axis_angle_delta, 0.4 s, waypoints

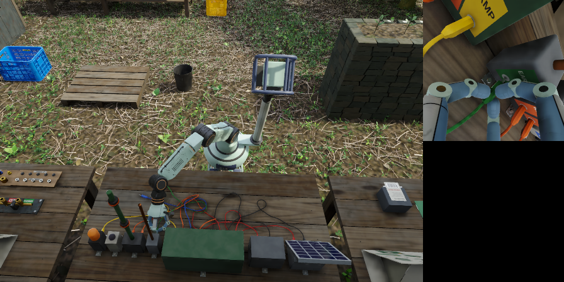R 679 -353 41, 64 -3 -77, 35 -88 33, 10, tips 0 -14 132, 11 5 132, -12 7 132. Base. Camera 1265 -62 1359, -67 -2 -74, -3 100 0

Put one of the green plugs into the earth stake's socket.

position: 0.7 0.0 -0.1; rotation: 0.40 -0.72 -0.57 0.1; gripper: 0.0; thumb: 0.0 0.7 -0.5; index: -0.2 -0.1 -0.1; middle: 0.8 -0.8 -0.9
base: 0.0 0.0 0.0
